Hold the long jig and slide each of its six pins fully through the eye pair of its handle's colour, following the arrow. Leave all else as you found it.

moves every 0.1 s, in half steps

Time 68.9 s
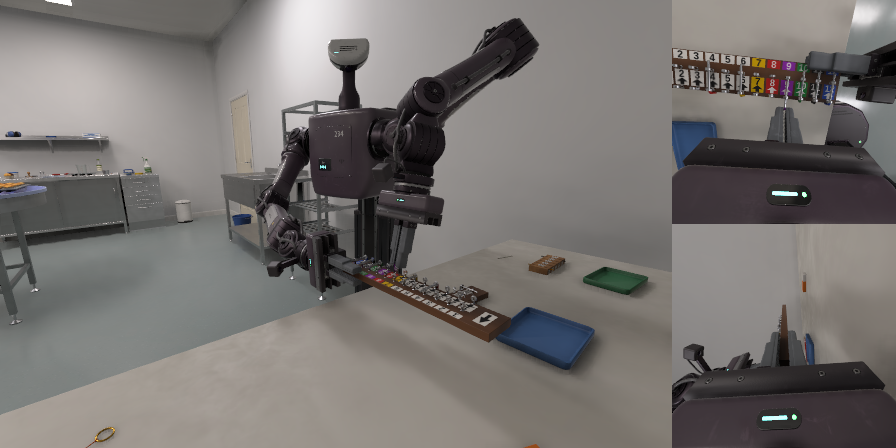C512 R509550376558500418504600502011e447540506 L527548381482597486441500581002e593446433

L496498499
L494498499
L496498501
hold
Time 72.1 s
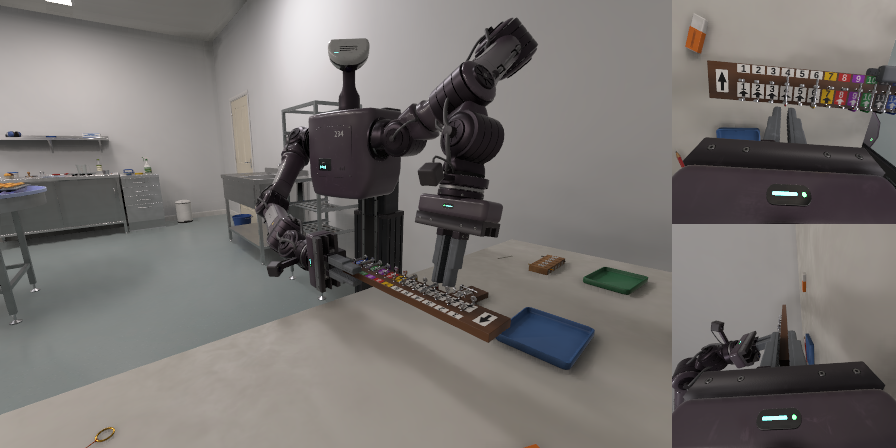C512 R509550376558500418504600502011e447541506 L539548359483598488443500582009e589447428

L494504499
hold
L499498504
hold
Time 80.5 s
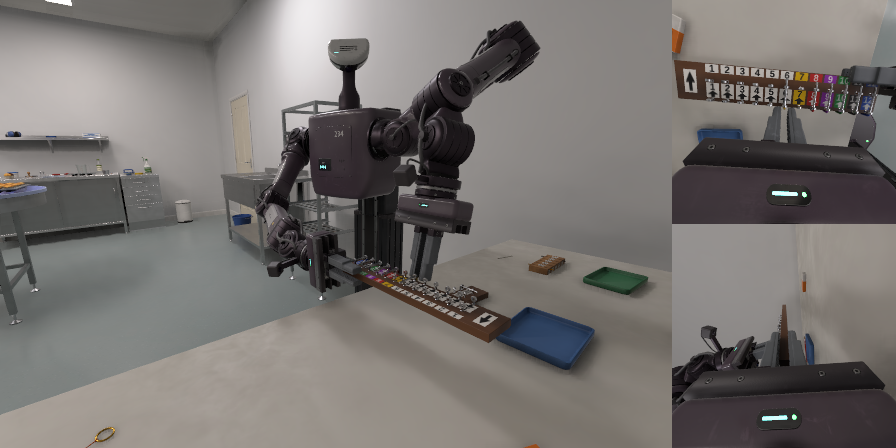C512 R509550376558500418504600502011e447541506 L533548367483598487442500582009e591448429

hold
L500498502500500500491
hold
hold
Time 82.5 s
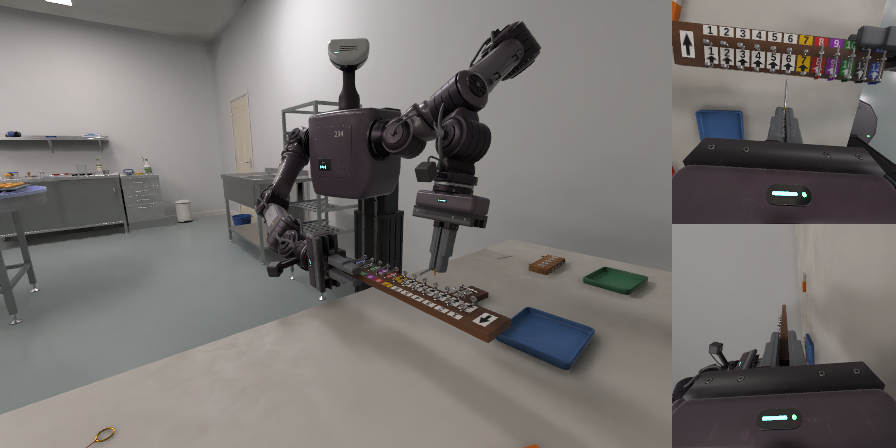C512 R508550376558500418504600502011e447540506 L542548374483598487442500582002e597446437

L491492525
L485496522500500500500
L481504513
L487504505
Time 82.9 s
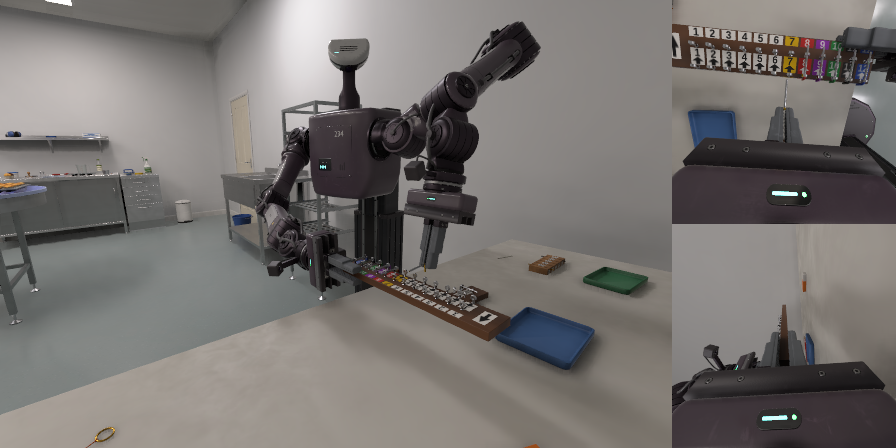C512 R508550376558500418504600502011e447540506 L539548377483598487442501582002e597446438

hold
hold
hold
hold
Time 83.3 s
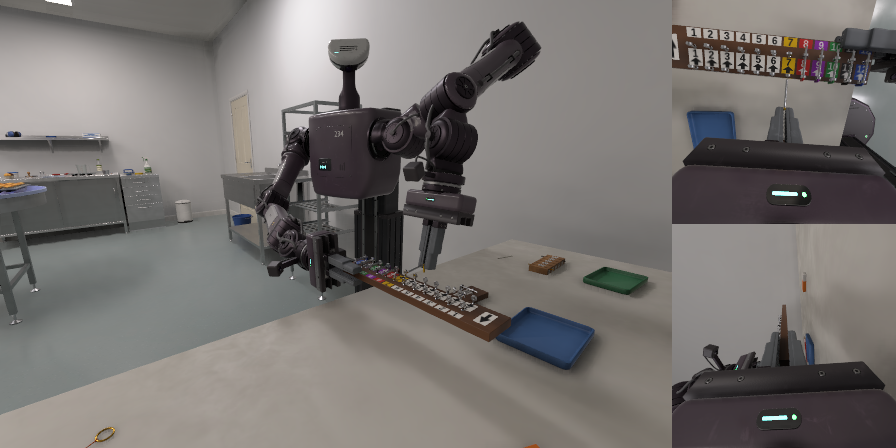C512 R509550376558500418504600502011e447540506 L539548377483598487442500582002e597446437

hold
L500500502497500504500
L498500502494500507500
L498498502495500505500
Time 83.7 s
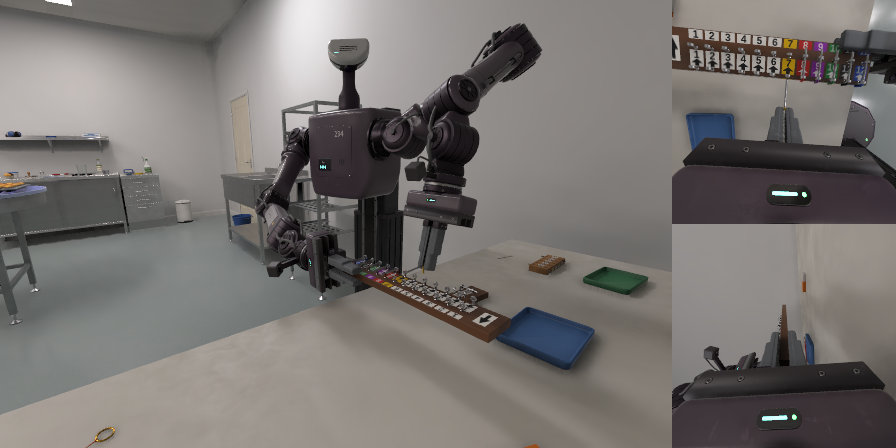C512 R509550376558500418504600502011e447540506 L538548377480597485442501582002e598446439

L496496501
L496498501
L496500499
L496498499
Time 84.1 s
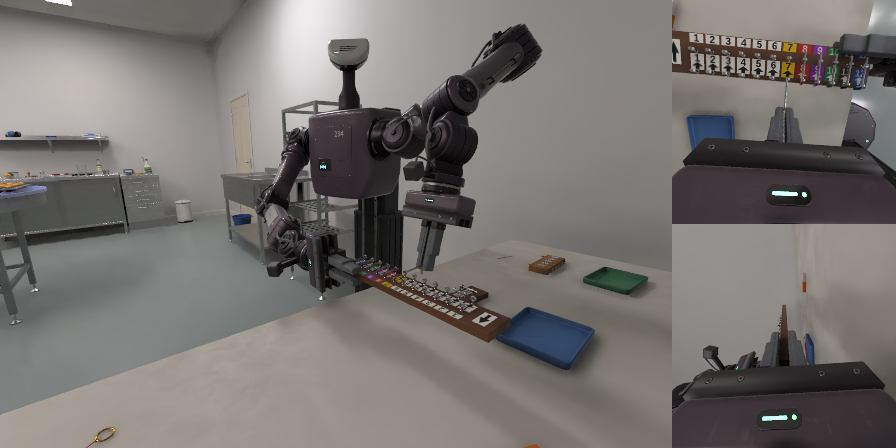C512 R508550376558500418504600502011e447540506 L537548376480597484442501582002e598447438

L496498501
L496498501
hold
hold
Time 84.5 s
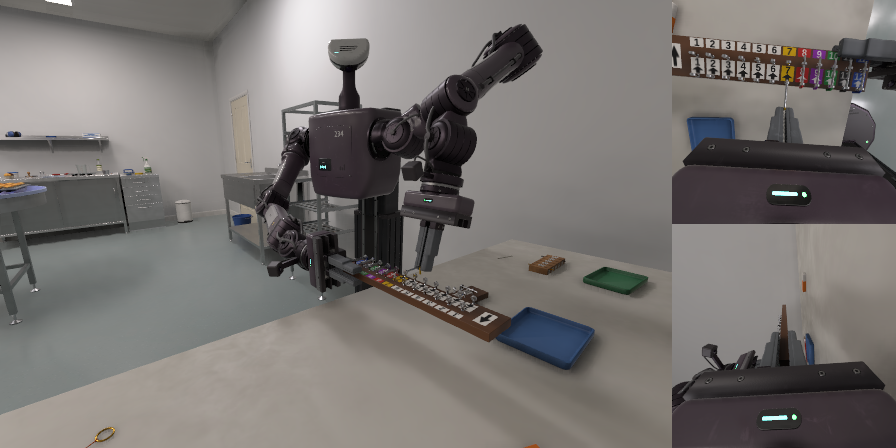C512 R509550376558500418504600502011e447540506 L537548376479597484442501582002e598447437

L501498504
L499498504
L492498498
L485498493500498502500
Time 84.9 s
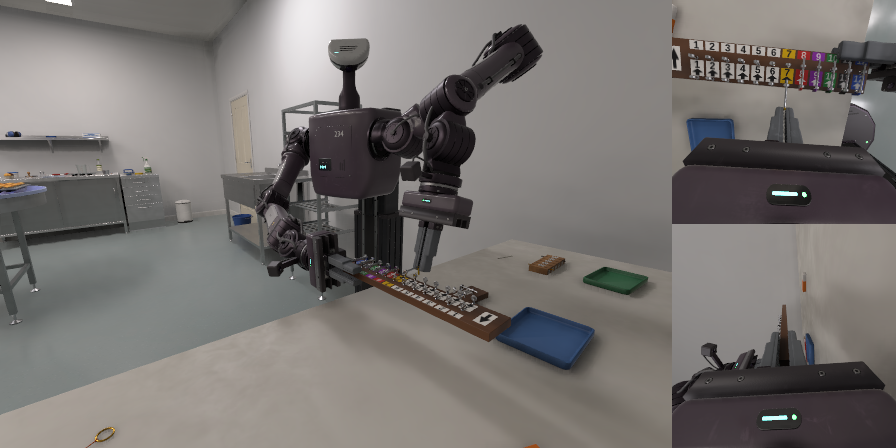C512 R509550376558500418504600502011e447540506 L535548375479597484442501582002e598447437

L484500491
L484500491
L487498495
L494498499
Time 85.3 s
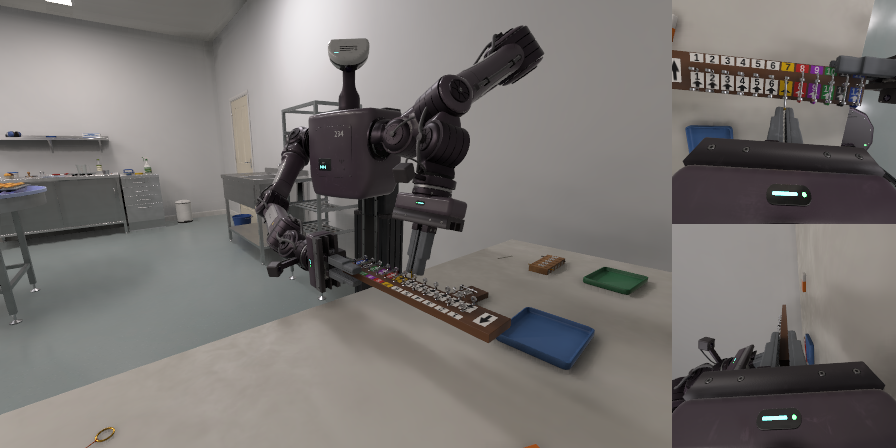C512 R508550376558500418504600502011e447540506 L532548373479596484442500581002e596449433

L496498499
L494498499
hold
hold
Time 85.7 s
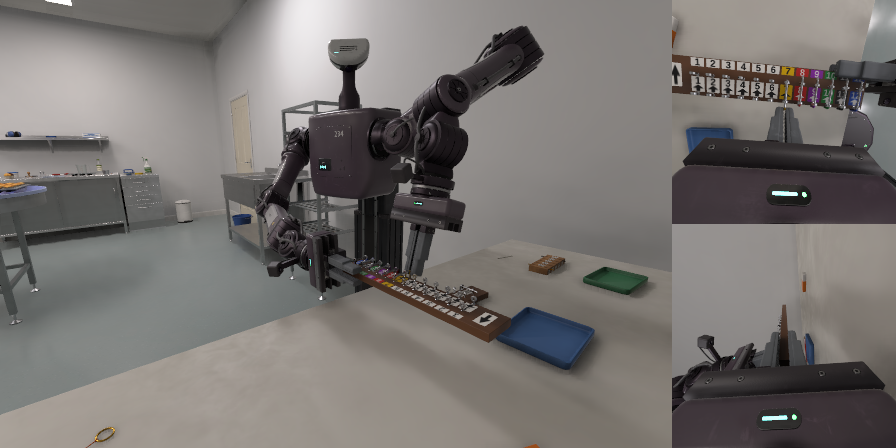C512 R509550376558500418504600502011e447540506 L531548372479596484442500581002e596450432

hold
L498498502
L494498499
L492498498
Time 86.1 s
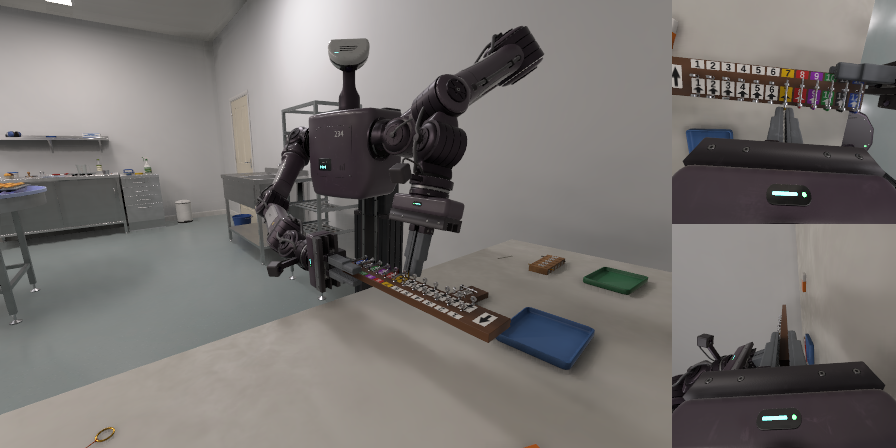C512 R508550376558500418504600502011e447540506 L531548372479596484442500581002e595450432

L492498498
hold
hold
hold
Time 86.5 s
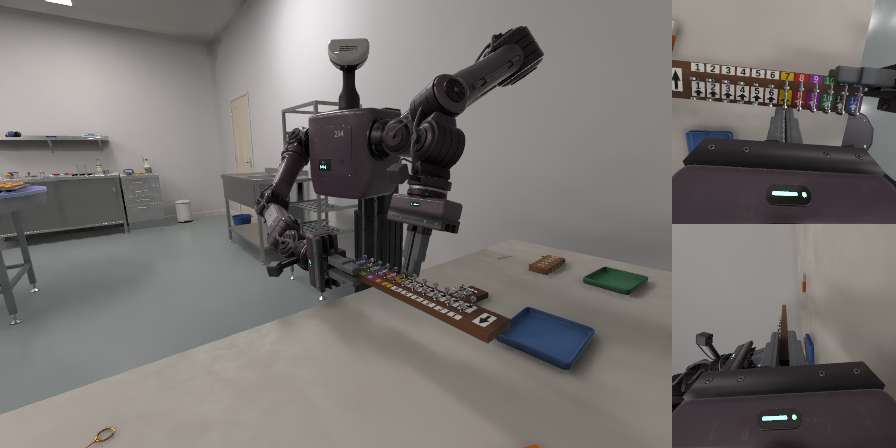C512 R508550376558500418504600502011e447541506 L530549371479596484442500581002e595450431

L500496502500498500510
L500498502500498500507
hold
hold
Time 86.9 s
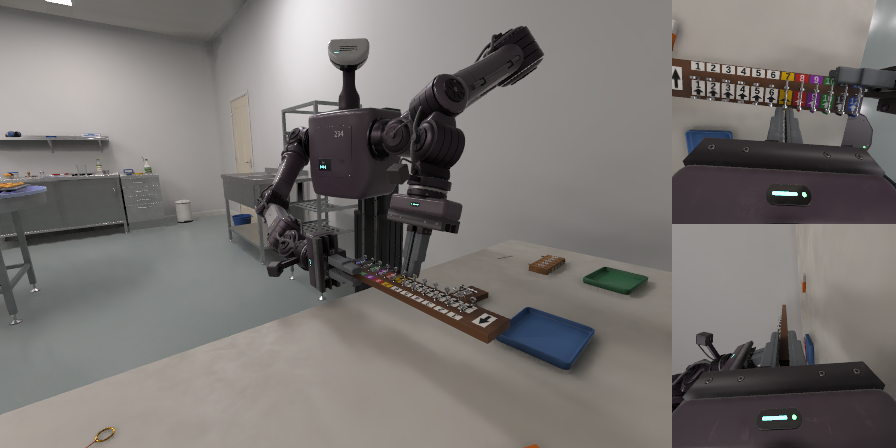C512 R509550376558500418504600502011e447541506 L530549371479596484441500581009e595450431

hold
hold
L503490507
L510480510
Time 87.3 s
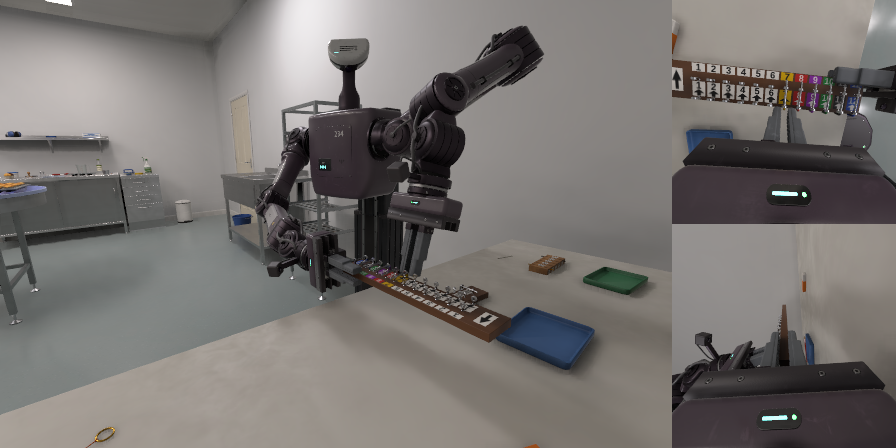C512 R509550376558500419504600502011e447540506 L530547372479596484441500581009e595450431

L516472513501502496500
L515472515504502493500
L512478513506502493500
hold
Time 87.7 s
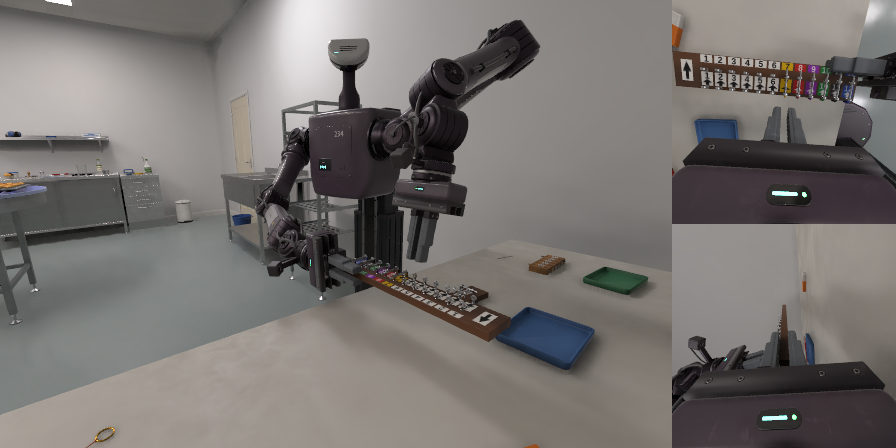C512 R508550376558500418504600502011e447540506 L533542374483598487442501581009e594446434

hold
hold
hold
R501496506503498495500 L499494504500504502540
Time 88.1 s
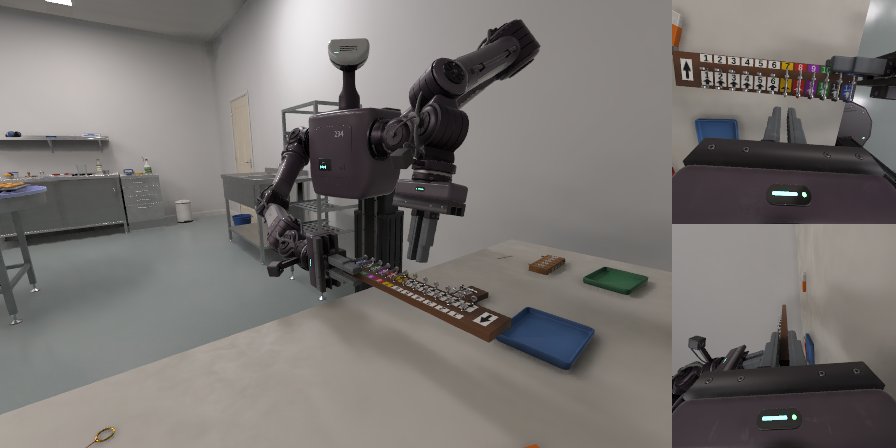C512 R509550376558500419505600503011e447540506 L533543374483598487442500582009e594446434

R503498507506496489500 L497492505501508504540
R504498509507496487500 L497490505503514507540
R504496509507496485500 L499490504502518511540
R506494509509492486500 L499488504502520513540
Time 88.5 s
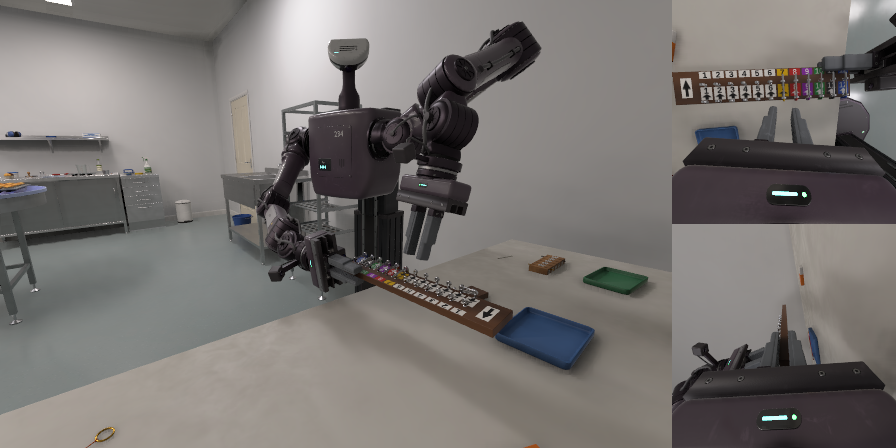C512 R509550377561499421514598510011e448541506 L533541374475596491452496588027e596447436

R506492509508490489500 L496486507502524513540
R504488511504490493500 L496484509503524513536
R504486511501490496500 L498480510503522515500
R506482511500488500500 L502480511501520515500
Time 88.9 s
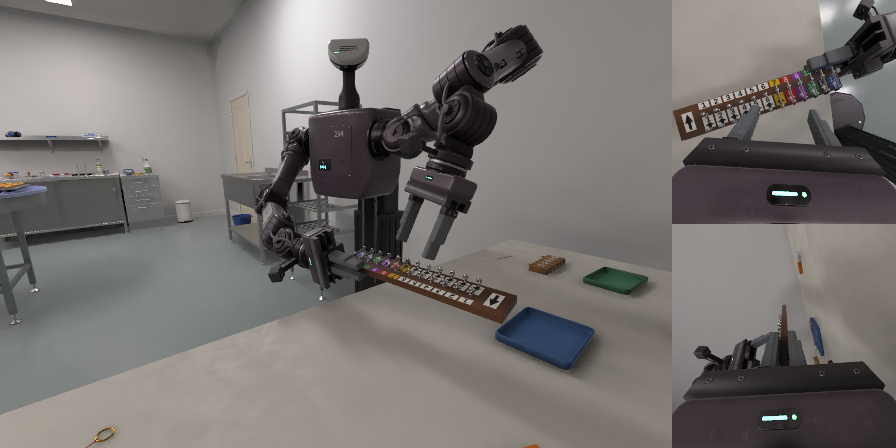C512 R511548379567500426517597515011e446539505 L532537375464593498469490595070e599447438

R506480511498486500500 L502478513501520515500
R508478512498486498500 L503478515502518513500
R510478512500484500500 L505476515502518513500
R510476512500484500500 L507474516501518515500
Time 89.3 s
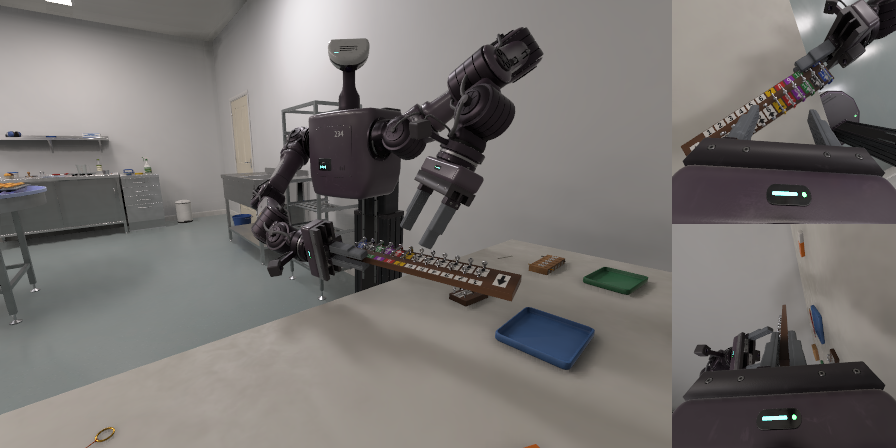C512 R513544381576500435514598517011e444535502 L533533378455589505485486598070e601447441

R509476514498484498500 L507474516501516515500
R511476515498484498500 L507476516499516514500
R510478512500484500500 L507476514499518514500
R508480510500486500500 L510478512499518514500
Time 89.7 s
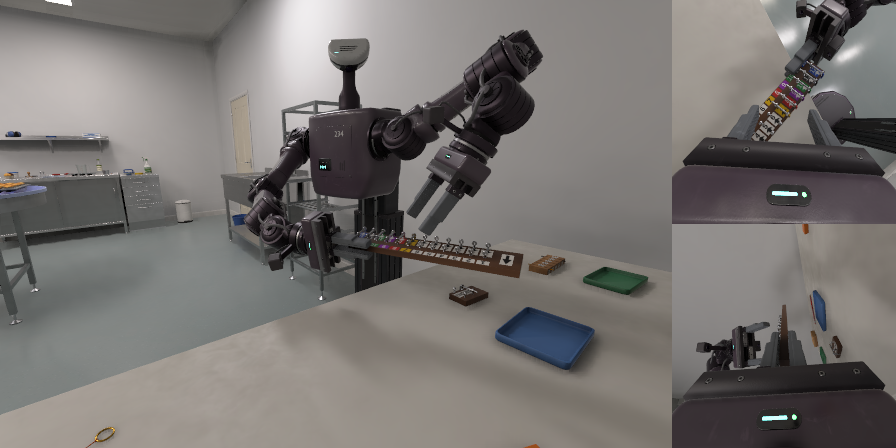C512 R515540383583500445512597519011e443530498 L535528380446583512500486599070e603447445

R508482510500486498500 L508480510499520514500
R510482510498488498500 L508480510497522514500
R508482510498490500500 L509482508497522514500
R504484509493490503500 L507484506497524514500
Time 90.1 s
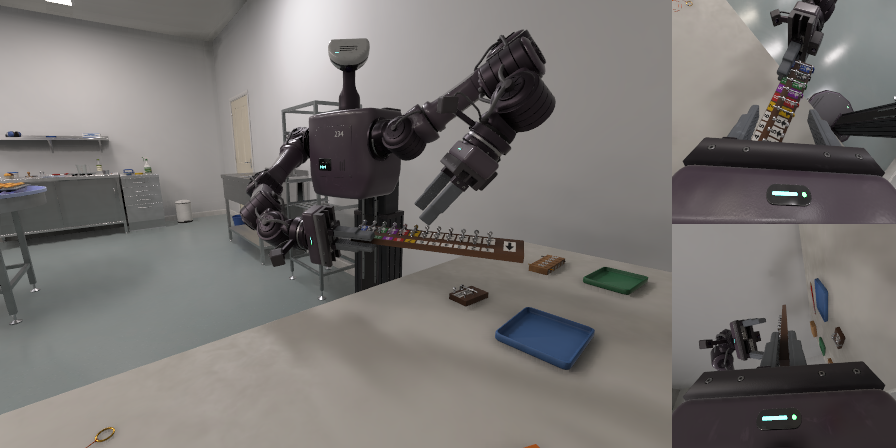C512 R516537384588500453511598519011e444525495 L537524381440578520518489598070e603447446

R505482505489492506500 L505486505497524514500
R504482503487494505500 L505488503497526514500
R503484505487494505500 L505490503498526512500
R501486504487496505500 L504496503498520510500
